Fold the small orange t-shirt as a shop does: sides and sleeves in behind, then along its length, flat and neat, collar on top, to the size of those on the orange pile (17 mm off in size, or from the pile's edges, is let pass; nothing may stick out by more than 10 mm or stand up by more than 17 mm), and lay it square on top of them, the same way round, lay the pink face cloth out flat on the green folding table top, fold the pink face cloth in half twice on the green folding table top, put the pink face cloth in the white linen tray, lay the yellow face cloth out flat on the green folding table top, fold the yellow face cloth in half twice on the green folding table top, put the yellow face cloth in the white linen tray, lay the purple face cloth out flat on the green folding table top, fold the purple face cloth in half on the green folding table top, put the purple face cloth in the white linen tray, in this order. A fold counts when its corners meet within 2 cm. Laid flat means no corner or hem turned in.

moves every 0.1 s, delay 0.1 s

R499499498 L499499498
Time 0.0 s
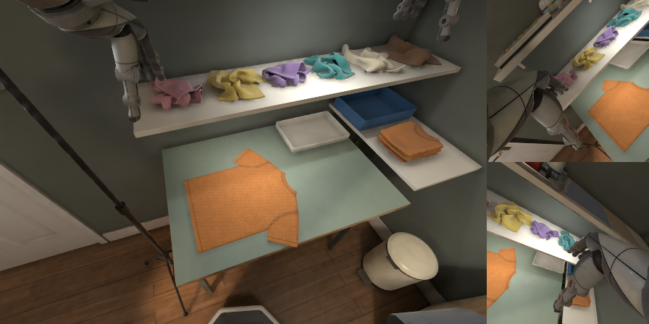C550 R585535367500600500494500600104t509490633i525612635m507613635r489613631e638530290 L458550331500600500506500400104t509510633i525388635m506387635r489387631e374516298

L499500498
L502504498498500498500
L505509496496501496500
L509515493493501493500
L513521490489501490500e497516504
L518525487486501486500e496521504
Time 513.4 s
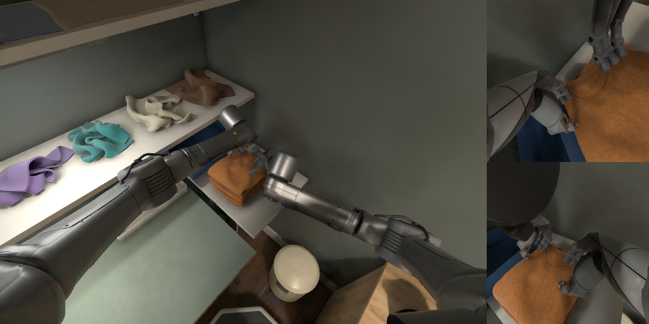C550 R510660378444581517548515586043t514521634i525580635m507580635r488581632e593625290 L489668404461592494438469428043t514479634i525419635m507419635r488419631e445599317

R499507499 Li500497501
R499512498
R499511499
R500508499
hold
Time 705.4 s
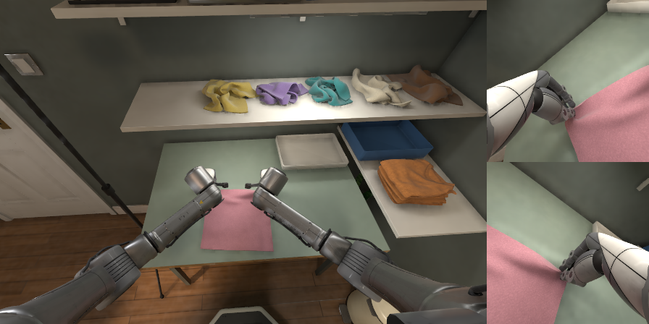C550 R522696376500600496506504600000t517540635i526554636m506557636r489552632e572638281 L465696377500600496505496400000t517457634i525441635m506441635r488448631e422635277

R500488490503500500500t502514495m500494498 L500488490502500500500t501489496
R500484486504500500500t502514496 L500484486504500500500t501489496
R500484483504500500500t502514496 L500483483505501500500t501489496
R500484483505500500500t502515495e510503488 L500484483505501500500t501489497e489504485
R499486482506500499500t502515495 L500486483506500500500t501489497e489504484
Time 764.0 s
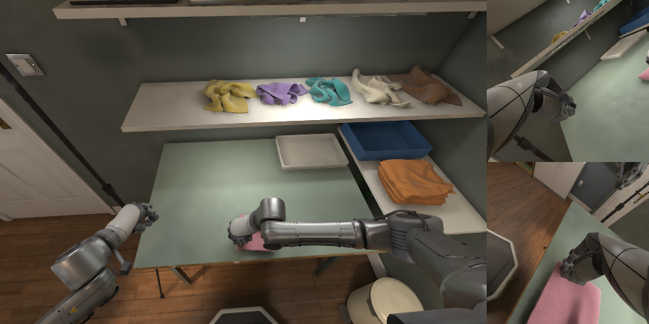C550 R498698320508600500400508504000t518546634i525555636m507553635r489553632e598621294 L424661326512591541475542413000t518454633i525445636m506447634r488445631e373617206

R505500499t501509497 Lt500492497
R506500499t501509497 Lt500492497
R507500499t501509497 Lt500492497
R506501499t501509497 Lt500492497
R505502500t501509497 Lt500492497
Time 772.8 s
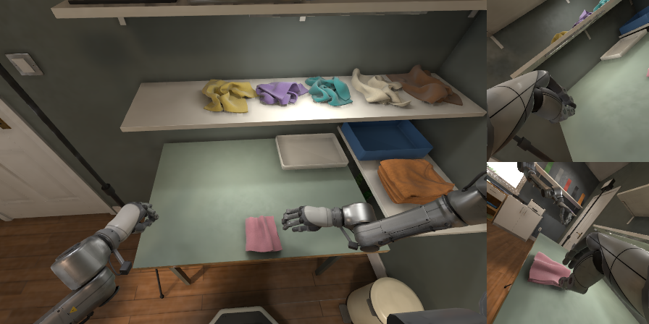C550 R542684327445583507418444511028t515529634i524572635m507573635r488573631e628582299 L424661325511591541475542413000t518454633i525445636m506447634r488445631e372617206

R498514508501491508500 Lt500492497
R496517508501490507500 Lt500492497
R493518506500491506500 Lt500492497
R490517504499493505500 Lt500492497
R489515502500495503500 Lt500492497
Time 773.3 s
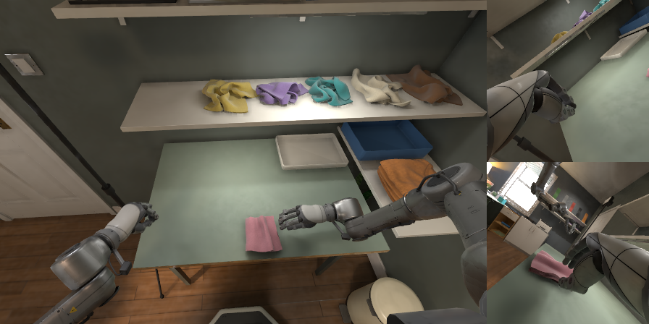C550 R539693332432573495427432495028t515529634i524573635m507573635r488573631e613595307 L424661325512591541475542413000t518454633i525445636m506447634r488445631e372617206

R489512500 Lt500492497
R490508499500500500500 Lt500492497
R491505499 Lt500492497
R494503499 Lt500492497
Lt500492497
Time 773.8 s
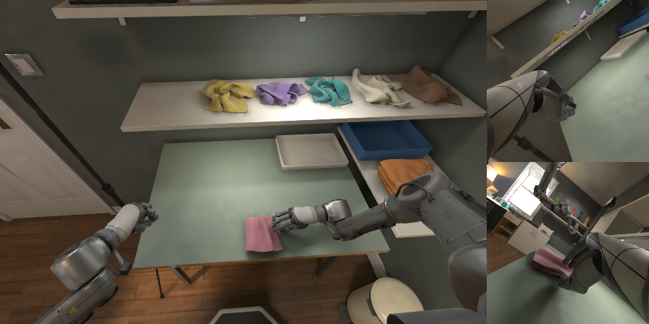C550 R534698332431572493428431492028t515529634i524573635m507573635r488573631e604603307 L424661325512591541475542413000t518454633i525445636m506447634r488445631e372617206

Lt500492497
Lt500492497
Lt500492497
R499500499 Lt500492497
R497502499 Lt500492497
R495502499 Lt500492497
R493501499e494501503 Lt500492497
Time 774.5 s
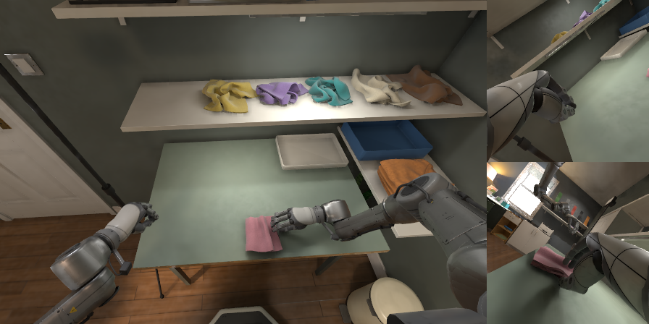C550 R533699332431572493428431492028t515529634i524573635m507573635r488573631e604604307 L424661325512591541475542413000t518454633i525445636m506447634r488445631e372617206

R492500499e494500504 Lt500492497
R492500498 Lt500492497
R494499498 Lt500492497
R496499499 Lt500492497
R497499499 Lt500492497
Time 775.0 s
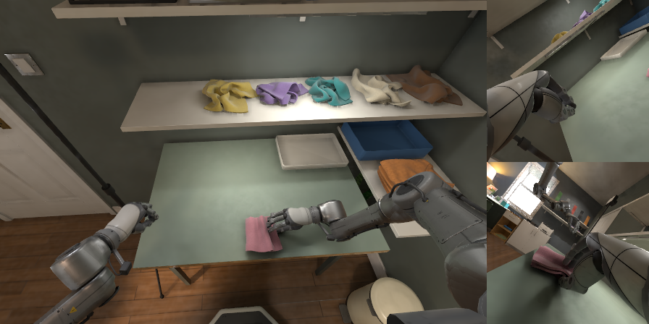C550 R529699332431572493428431492028t515529634i524573635m507573635r488573631e602604308 L424661325512591541475542413000t518454633i525445636m506447634r488445631e372617206

Lt500492497
Lt500492497
Lt500492497
Lt500492497
Lt500492497
Rt500499500 Lt500492497
Rt501504500i500498500m500497500r500497500 Lt500492497
R500498499t501506500i500496500m500495500r500495500 Lt500492497
R500497499m500495500r500495500 Lt500492497
Rt501505500i500496500m500495500r500495500 Lt500492497
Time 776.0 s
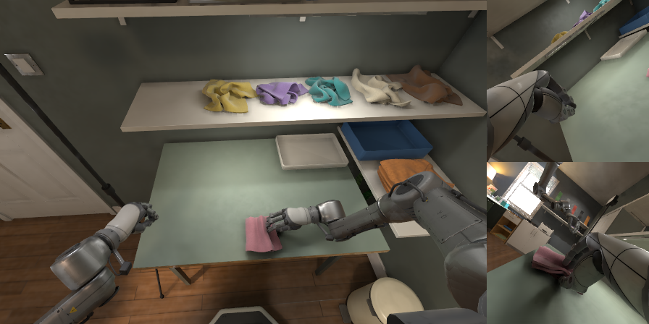C550 R528699332431572493428431492023t515532634i524571635m507570635r489570631e602604309 L424661325512591541475542413000t518454633i525445636m506447634r488445631e372617206

R500498499t501504500i500496500m500495500r500495500 Lt500492497
R500498499t501504500i500496500m500495500r500495500 Lt500492497
R500498499t501504500i500496500m500495500r500495500 Lt500492497
Rt501505500i500496500m500494500r500495500 Lt500492497
Rt501506500i500495500m500493499r500495500 Lt500492497
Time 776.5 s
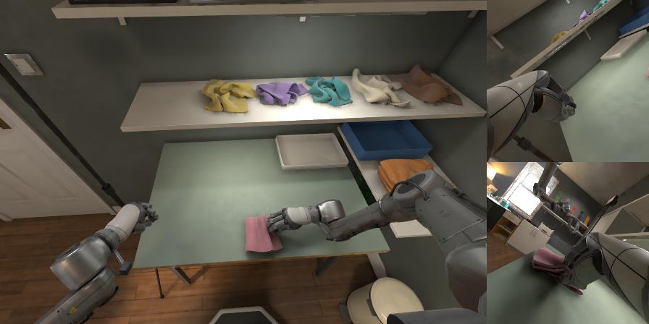C550 R528698332431572493428431492012t516537635i524565635m507564636r489563631e602603309 L424661325512591541475542413000t518454633i525445636m506447634r488445631e372617206

Rt501507500i500495500m499492499r500495500 Lt500492497
Rt501503499i500494500m499491499r500494500 Lt500492497
Ri500494499m499496498r500494500 Lt500492497
Rt501504498i500493499 Lt500492497
Ri500493499 Lt500492497
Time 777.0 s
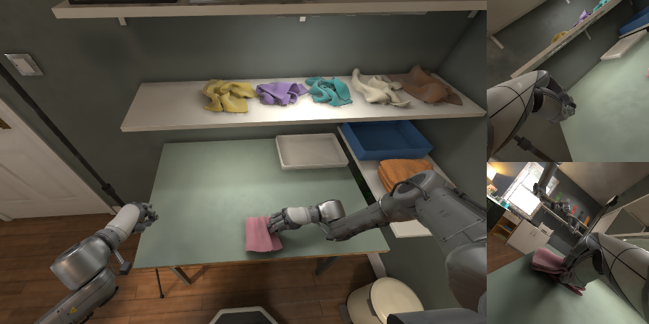C550 R528698332431572493428431492007t516535636i525559636m506559638r489554632e602603309 L424661325512591541475542413000t518454633i525445636m506447634r488445631e372617206

Ri500494499 Lt500492497
Rt501509498i499497499m500496499 Lt500492497
Rt502514497i498496498m500495498 Lt500492497
Rt502519495i498494497m500493497 Lt500492497
Rt502519494 Lt500492497
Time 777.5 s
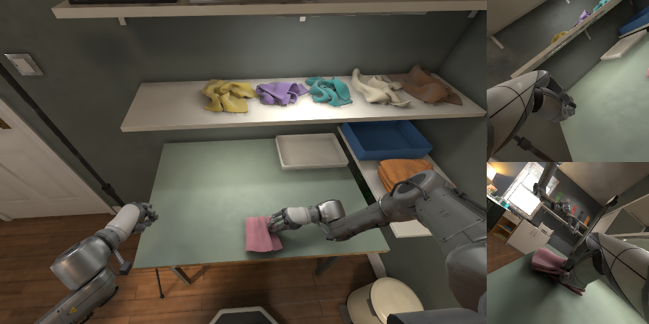C550 R528698332431572493428431492005t516536636i525553635m506559637r489552632e602603309 L424661325512591541475542413000t518454633i525445636m506447634r488445631e372617206

R500497499t502519494 Lt500492497
R498493499t502519495m500493497 Lt500492497
R497489499t502519495 Lt500492497
R497487499t502519494 Lt500492497
R497487499t502519494i498493497m499493497 Lt500492497
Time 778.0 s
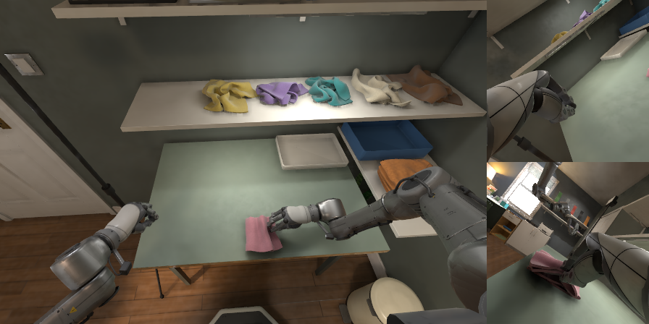C550 R527696332431572493428431492003t516537636i525553635m507559636r489552632e604601309 L424661325512591541475542413000t518454633i525445636m506447634r488445631e372617206

R498487499t502519494 Lt500492497
R498488499t502519494 Lt500492497
Rt502519494 Lt500492497
R500498499t502519494 Lt500492497
Rt502519494 Lt500492497
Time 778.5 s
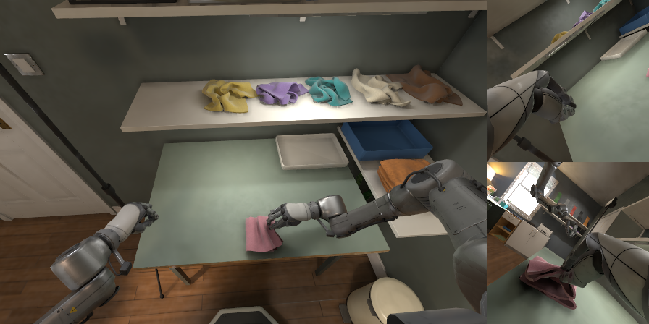C550 R526690332431572493428431492003t516537636i524553635m506558636r489552632e607596310 L424661325512591541475542413000t518454633i525445636m506447634r488445631e372617206

Rt502519494 Lt500492497
Rt502519494 Lt500492497
Rt502519494 Lt500492497
R499498499t502519494 Lt500492497
R497494499500501500500t502519494 Lt500492497
R494489499500501499500t502519494 Lt500492497
R490486498500502498500t502519494 Lt500492497
R486484498t502519494e504487504 Lt500492497
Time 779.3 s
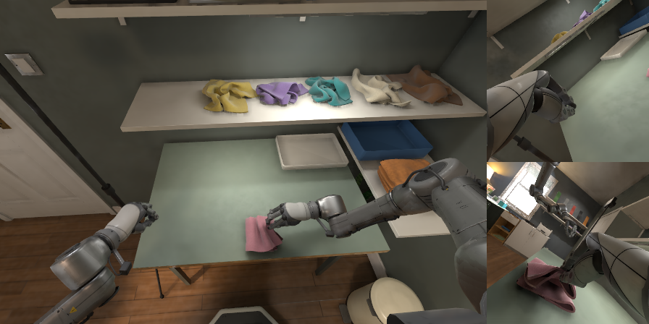C550 R524688332431573494428431493003t516537636i524553635m506558636r489552632e608594311 L424661325512591541475542413000t518454633i525445636m506447634r488445631e372617206

R485483498500501499500t502519494e502488505 Lt500492497
R485485498500501499500t502519494e502491504 Lt500492497
R484487498t502519494e501494503 Lt500492497
R482487499t502519494e498495504 Lt500492497
R480487499t502519494e496497504 Lt500492497
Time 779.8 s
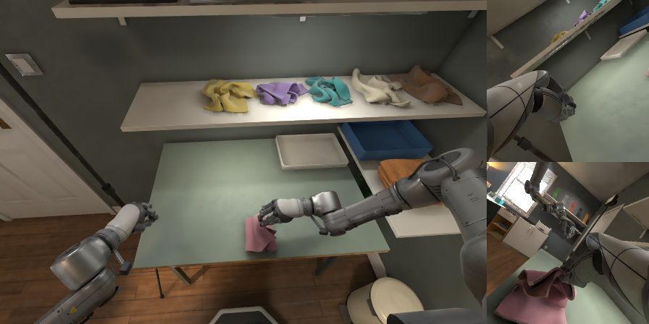C550 R517681331433574495426433495003t516537636i524553635m506558636r489552632e610589313 L424661325512591541475542413000t518454633i525445636m506447634r488445631e372617206

R478487498t502519494e495498504 Lt500492497
R476488497t502519494e494500504 Lt500492497
R476489498t502519494e493501504 Lt500492497
R478490499t502519494e493501504 Lt500492497
R483492498t502519494e494501504 Lt500492497
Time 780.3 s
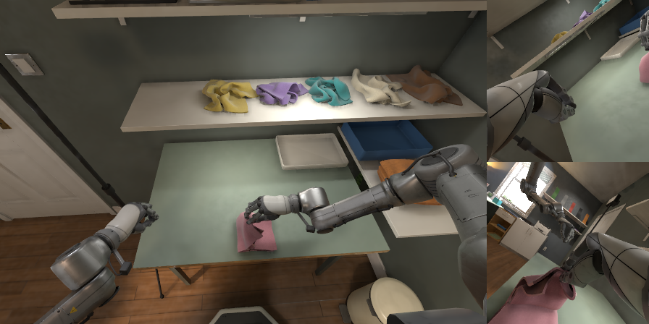C550 R505675331433574495426433495003t516536636i524553635m506558636r489552632e608588315 L424661325512591541475542413000t518454633i525445636m506447634r488445631e373617206

R489495498t502519494e496501502 Lt500492497
R495500499t502519494e496503501 Lt500492497
R500508499t502519494e495506500 Lt500492497
R504516499t502519494e493510499 Lt500492497
R507521499t502519494e492512498 Lt500492497
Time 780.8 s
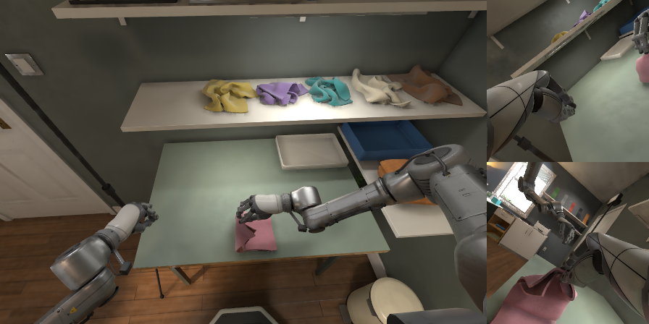C550 R498673331433574495426433495003t516536636i524553635m506558636r489552632e605590316 L424661325512591541475542413000t518454633i525445636m506447634r488445631e373617206

R509522499501501500500t502519494e493512497 Lt500492497
R511518499t502519494e496510497 Lt500492497
R513514499t502519494 Lt500492497
R516511499t502519494 Lt500492497
R519509500t502519494 Lt500492497
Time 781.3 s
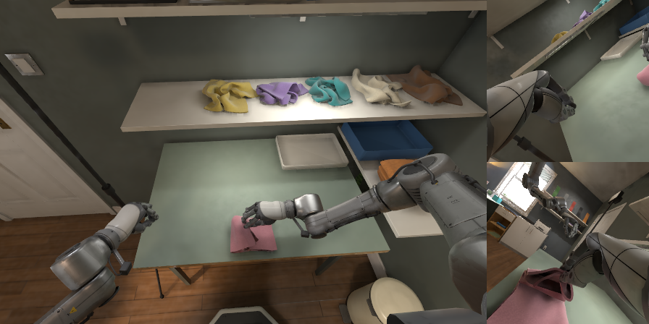C550 R503684331433574496426433495003t516536636i524553635m506558636r489552632e603595314 L424661325512591541475542413000t518454633i525445636m506447634r488445631e373617206

R521508500t502519494 Lt500492497
R522508500t502519494 Lt500492497
R521508500t502519494 Lt500492497
R520508499t502519494 Lt500492497
R519508499499501500500t502519494 Lt500492497
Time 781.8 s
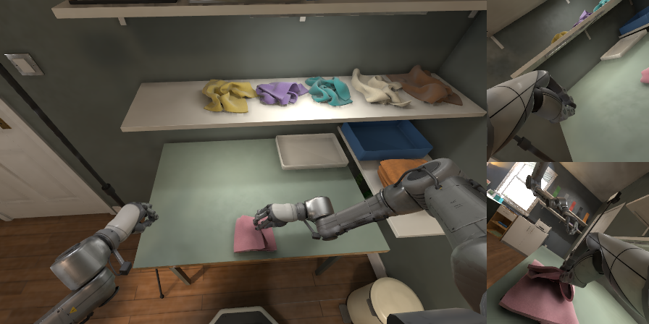C550 R514689331433574496426433495003t516536636i524553635m506558636r489552632e605597311 L424661325512591541475542413000t518454633i525445636m506447634r488445631e372617206

R518508499t502519494 Lt500492497
R517506499500502501500t502519494 Lt500492497
R515505499t502519494 Lt500492497
R512504499t502519494e500502498 Lt500492497
R507502499500501500500t502519494e499501500 Lt500492497
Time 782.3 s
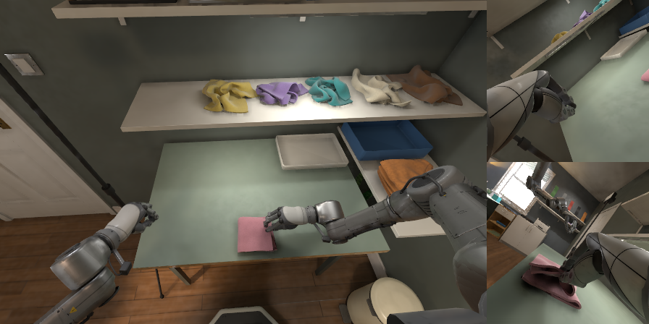C550 R524693331432573497427432497003t516537636i524553635m506557636r489552632e608599308 L424661325512591541475542413000t518454633i525445636m506447634r488445631e372617206

R503501500t502519494e499501500 Lt500492497
Rt502519494e499501500 Lt500492497
Rt502519494 Lt500492497
R501499499t502519494 Lt500492497
Rt502519494 Lt500492497
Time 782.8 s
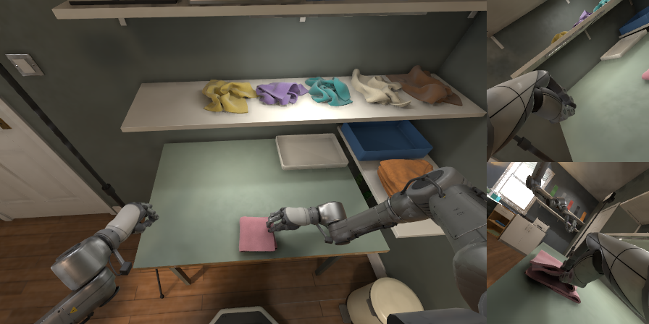C550 R526694331432573498427432498003t516537636i524553635m506557636r489552632e608599308 L424661325512591541475542413000t518454633i525445636m506447634r488445631e373617206

Rt502519494 Lt500492497
R500499499t502519494 Lt500492497
Rt502515496i499498499m500497498r500503500 Lt500492497
Rt500505498i500507501m500505499r500512501 Lt500492497
Rt499496498i500513500m500512499r500515500 Lt500492497
Rt499494498i501517500m500512499r500511499 Lt500492497
Rt499492499i501516498r500509499 Lt500492497
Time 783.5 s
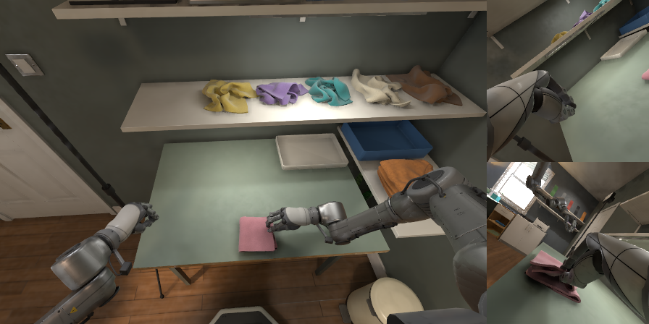C550 R526694331432573498427432498007t516537635i524558637m506563635r488562632e608599308 L424661325512591541475542413000t518454633i525445636m506447634r488445631e373617206

Rt499496500i501508499m500503500 Lt500492497
Ri500501500 Lt500492497
Lt500492497
R501499499t500501500 Lt500492497
R502498499 Lt500492497
